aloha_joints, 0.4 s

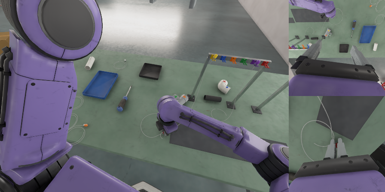R joints 72 10 93 96 -72 -117 -14, 411 53 23, 6 -6 -100, -67 -75 0, 11. L joints 150 -4 20 33 64 -160 87, 514 138 524, 0 0 -100, 0 100 0, 94. Torso joints 754. Base. Head 25 50. Camera 120 33 615, 58 27 -77, 42 -91 0
[2.611, -0.077, 0.352, 0.569, 1.109, -2.797, 1.520, 1.00, 1.250, 0.171, 1.626, 1.681, -1.265, -2.033, -0.241, 0.11, 0.754, 0.000, 0.000, 0.000, 0.436, 0.872]

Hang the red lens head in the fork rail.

[2.613, -0.077, 0.351, 0.573, 1.100, -2.787, 1.511, 1.00, 1.371, 0.173, 1.673, 1.716, -1.081, -2.130, -0.161, 0.00, 0.754, 0.000, 0.000, 0.000, 0.436, 0.871]
